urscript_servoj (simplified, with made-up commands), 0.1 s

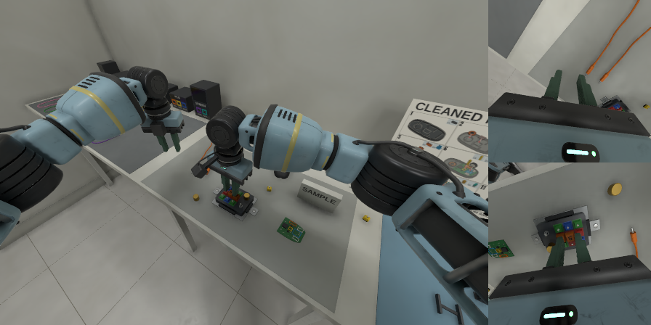R joints 114 4 -84 75 83 -93 -76, 534 38 53, -1 1 -100, 56 83 1, 21. L joints 117 23 -75 53 78 -98 28, 675 241 97, 1 0 -100, 0 -100 0, 30. Torso joints 353. Base. Head 0 43. Camera 215 0 457, 73 0 -68, 0 -100 0
right: servoj([1.9894, 0.0654, -1.4614, 1.3054, 1.4427, -1.6270, -1.3226])
right: rq_move(206)
left: servoj([2.0366, 0.4082, -1.3061, 0.9187, 1.3658, -1.7117, 0.4823])
left: rq_move(185)
set_torso([0.353])
set_base([0.000, 0.000, 0.0000])
set_head([-0.0013, 0.7510])

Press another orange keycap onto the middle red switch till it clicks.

right: servoj([1.9886, 0.0655, -1.4603, 1.3034, 1.4437, -1.6265, -1.3254])
set_base([0.000, 0.000, 0.0004])
set_head([-0.0008, 0.7500])
